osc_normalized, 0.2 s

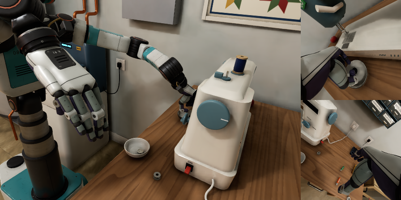R 583 -193 254, 0 0 -100, 100 0 0, 93, tips 15 -10 122, 21 103 119, 4 105 123, -13 105 119, -28 101 98. L 649 323 38, 0 0 -100, -71 -71 0, 6, tips 17 -29 105, 18 -65 105, 7 -35 83, -9 -31 76, -18 -31 66. Camera 851 -406 470, -43 78 -46, 86 51 6

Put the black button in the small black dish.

[0.002, 0.003, 0.000, 0.000, 0.000, 0.004, -1.00, 0.000, 0.000, 0.000, 0.000, 0.000, 0.000, 0.000, 0.000, 0.000, 0.000, 0.000, 0.000, 0.000, 0.000, 0.000, -0.055, 0.001, 0.224, 0.000, 0.000, 0.000, 0.87, 0.000, 0.000, 0.000, 0.001, -0.007, 0.000, -0.006, -0.010, 0.020, 0.000, 0.000, 0.000, -0.001, -0.005, 0.024]
